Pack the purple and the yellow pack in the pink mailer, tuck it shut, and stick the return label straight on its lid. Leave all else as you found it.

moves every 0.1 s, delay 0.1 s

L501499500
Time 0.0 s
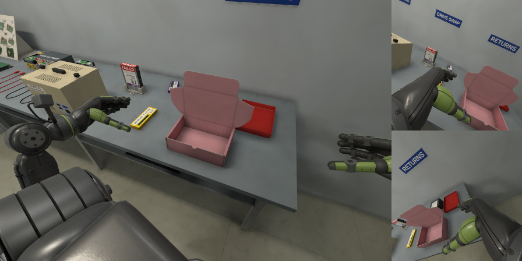C545 R569565302430543557569520570096t515488623i521606624m504606625r487607622l472604602e613597214 L447582352584545529525515404096t515512623i521394624m504394625r487393622l472396602e425625270 E538545

hold
R501499499 Li501500500r500511501l500502501
R501499499 L500499499i502500500m501500500r500542494l502524507
Li502500500m502500500r502563467l506554496
Lr503549448l507560468
Lr502521458l505536455
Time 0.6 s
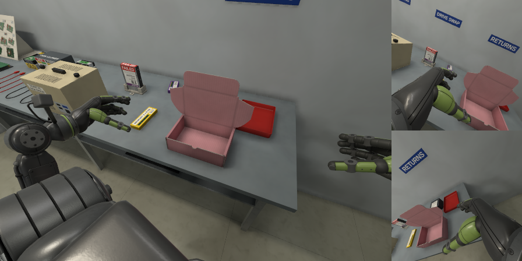C545 R570565302430543557569520570096t515488623i521606624m504606625r487607622l472604602e613597214 L447582351584545529525515404096t515512623i523395624m505394625r489451601l476440605e425625270 E538545

Ll501510466
Ll500499485
Lr500500498l500499496
Lr500500498l500499497
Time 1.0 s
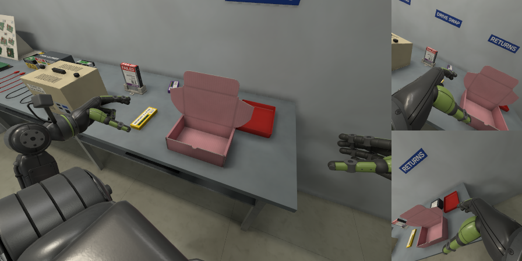C545 R570565302430543557569520570096t515488623i521606624m504606625r487607622l472604602e613597214 L447582351584545529525515404096t515512623i523394624m506394625r490461570l478461561e425625270 E538545

Ri501500500r500489501l500498501 Lr500500498
Ri502500500m501500500r500458494l502476507 Lr500500498
Rm502500500r502437467l506446496
Rm502500500r503451448l507440468 Lr500499499l501500500
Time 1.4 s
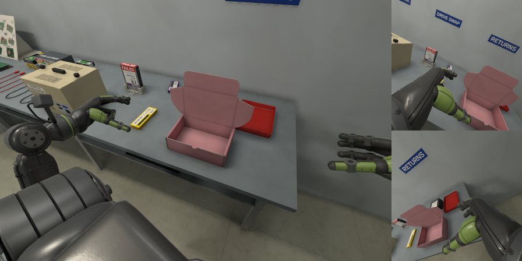C545 R569565302430543557569520570096t515488623i523605624m505606625r488560612l474574609e613597214 L447582351584545529525515404096t515512623i523394624m506394625r490461567l478461559e425625270 E538545

Ri501500500l505464455 Lr500499499
Rl501490466
Rl500501485
Rr500500498l500501496
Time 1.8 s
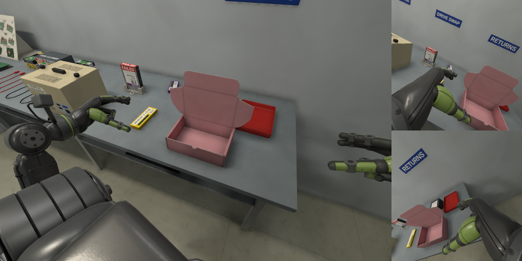C545 R569565302430543557569520570096t515488623i524605624m506606625r490539570l478538562e613597214 L447582351584545529525515404096t515512623i523394624m506394625r490460566l479461559e425625270 E538545

Rr500501496l500501497
R499499500500500502500r500501496
R496498500500499506500e500500499
R493496499500499510500e501500497
R490495498500499513500e501500495
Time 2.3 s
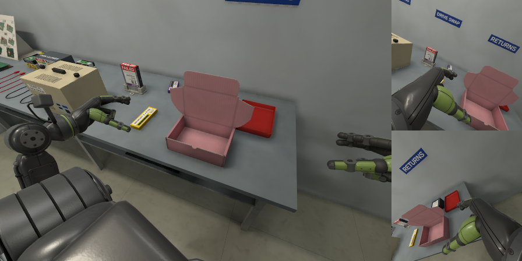C545 R568564302427538556567524571096t515488623i524605624m506606625r490540566l478539559e613597213 L447582351584545529525515404096t515512623i523394624m506394625r490460566l479461559e425625270 E538545

R487493498500498517500e501500495
R486492497499497521500e501500494
R485490496498497525500e501500493
R484487495496497529500e501500492
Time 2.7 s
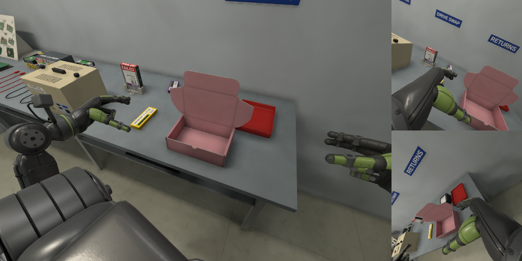C545 R562560301417517553555542572096t515488623i524605624m506606625r490540566l478539559e613597211 L447582351584545529525515404096t515512623i523394624m506394625r490460566l479461559e425625270 E538545

R484485494494497533500e501499491
R486484493493496536500e501500490
R488482493491496540500e501500489
R492479493488496544500e501499489
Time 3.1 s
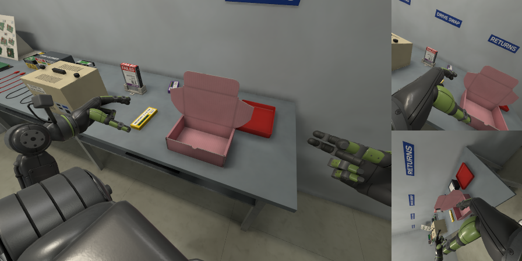C545 R555552298416478549522570568096t515488623i524605624m506606625r490540566l478539559e614597207 L447582351584545529525515404096t515512623i523394624m506394625r490460566l479461559e425625270 E538545

R496478493485495546500e502499488
R500479494483494549500e501499488
R506480495481494551500e501499487
R512481497478493554500e501499487
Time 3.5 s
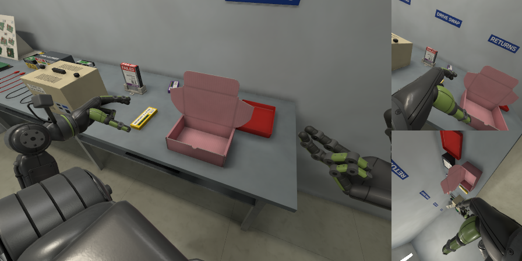C545 R554541296444438555461579548096t515488623i524605624m506606625r490540566l478539559e615596202 L447582351584545529525515404096t515512623i523394624m506394625r490460566l479461559e425625270 E538545

R517484499476492556500e500499487
R521488502476492557500e500499487
R526492504475491558500e500498487
R529498506475491559500
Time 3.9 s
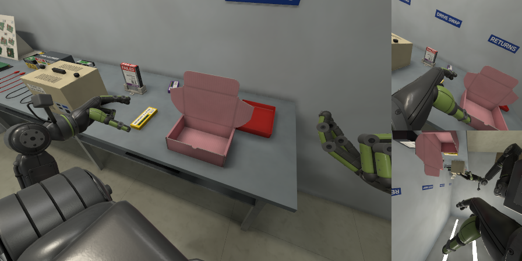C545 R564535297493436577406531517096t515488623i524605624m506606625r490540566l478539559e615594196 L447582351584545529525515404096t515512623i523394624m506394625r490460566l479461559e425625270 E538545

R531503508476491560500
R533509508477491561500
R534515508478492561500
R534520507480494560500e500496487
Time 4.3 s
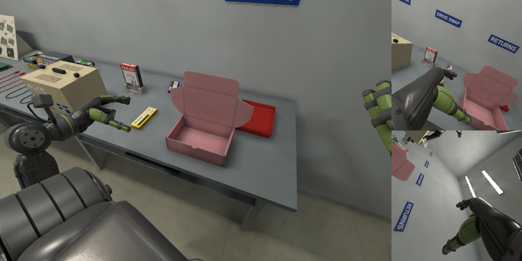C545 R579539301522479595416447508096t515488623i524605624m506606625r490540566l478539559e615594190 L447582351584545529525515404096t515512623i523394624m506394625r490460566l479461559e425625270 E538545

R533525507481496559500
R532528505483498558500e501494488
R531533503484501556500e500495489
R528535500486504553500e500495489
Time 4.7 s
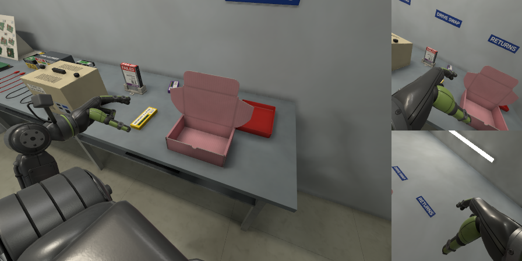C545 R595555304511530595496405531096t515488623i524605624m506606625r490540566l478539559e615591185 L447582351584545529525515404096t515512623i523394624m506394625r490460566l479461559e425625270 E538545

R525536498488506550500e500495491
R523537496489508547500e500495491
R521537494490510543500e501494492
R519536492491511539500e500496493
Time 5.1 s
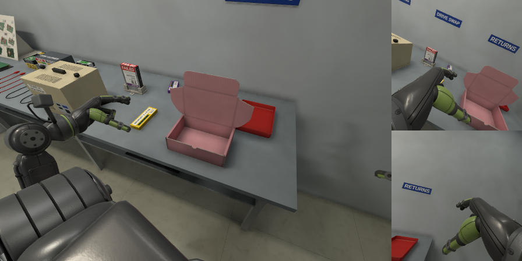C545 R604572302492548588562433542096t515488623i524605624m506606625r490540566l478539559e615589181 L447582351584545529525515404096t515512623i523394624m506394625r490460566l479461559e425625270 E538545

R515534490492511535500e500496493
R512531489493512531500e501494494
R510528489494512526500e500496495
R508524490494510522500e500498496
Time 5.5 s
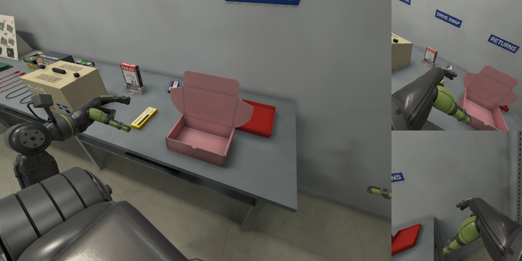C545 R609587298484551584591475533096t515488623i524605624m506606625r490540566l478539559e615588178 L447582351584545529525515404096t515512623i523394624m506394625r490460566l479461559e425625270 E538545

R507520491495509518500e500498497
R506516492496508513500e500497498
R503512494497506509500
R502507496498503506500
